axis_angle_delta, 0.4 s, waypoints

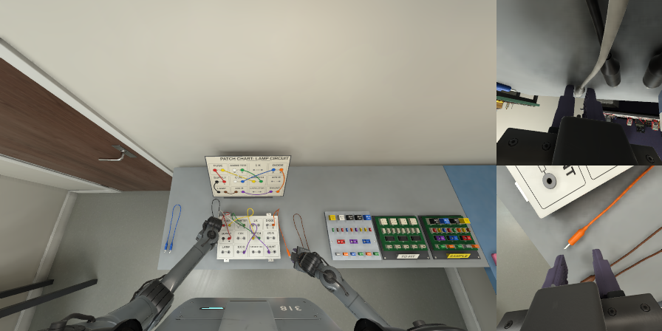R 93 -241 59, 2 5 -100, 96 -29 1, 38. L 113 254 18, -60 42 -68, -57 -82 0, 17. Base. Head 0 69. Camera 216 0 1016, 36 0 -93, 0 -100 0

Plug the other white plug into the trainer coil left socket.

right position: 0.1 0.0 0.0; rotation: -0.53 0.27 -0.80 0.9
left position: 0.0 0.0 0.5; rotation: -0.55 -0.80 0.24 1.0; gripper: 0.0
